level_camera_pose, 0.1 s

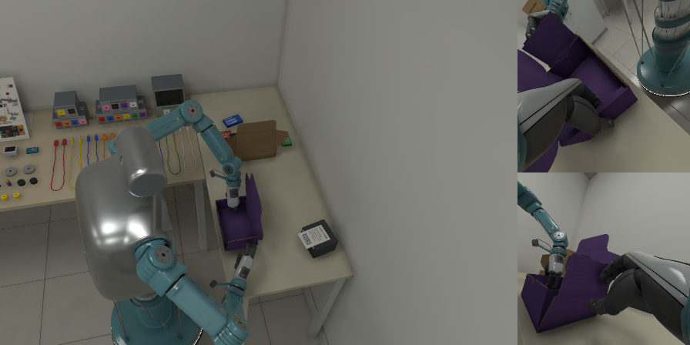R 34 1503 813, -1 47 89, 54 -74 40, 44, tips 15 17 124, 21 76 125, 4 76 125. L -31 1565 1072, -6 96 26, -22 -27 94, 4, tips 14 -34 125, 17 -53 124, 4 -54 125. Base. Camera 2387, 5 78 63, 100 -6 0
R508876453499547589554426540044t500500500i500500500m500500500 L492891518494596526478473594004t500500500i500500500m500500500 B500500500

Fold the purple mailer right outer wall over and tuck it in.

R508876456492553585533421552044t500499500 L492891518494596527478473594000t504470487i503517492m501510495
